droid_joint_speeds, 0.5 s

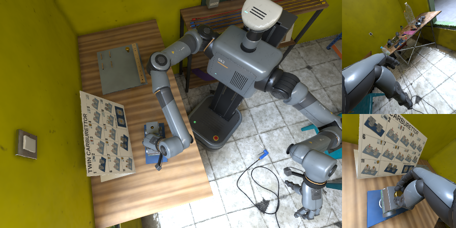R joints 99 31 -94 79 85 -105 147, 634 -80 143, 1 -1 -100, 13 -99 1, 16, tips 13 29 123, 25 58 123, 6 66 125, -14 42 56. L joints -14 71 34 130 51 -104 64, 425 510 237, 0 0 -100, -64 -77 0, 96, tips 17 13 122, 29 -106 123, 6 -107 125, -18 -107 121. Torso joints 606. Base. Camera 710 148 1064, -27 -28 -92, -66 75 -3

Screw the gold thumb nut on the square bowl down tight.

[0.00, -0.02, 0.00, -0.03, -0.03, 0.02, -0.02, 1.00, 0.004, 0.000, -0.002, 0.000, 0.000, 0.000, 0.000, 0.000, 0.000, 0.000, 0.000, 0.000, 0.00, 0.00, -0.01, -0.01, 0.00, 0.01, 0.00, 0.00, 0.000, 0.000, 0.000, 0.000, 0.000, 0.000, 0.000, 0.000, 0.000, 0.000, 0.000, 0.000, 0.000, 0.000, 0.000, -0.002]
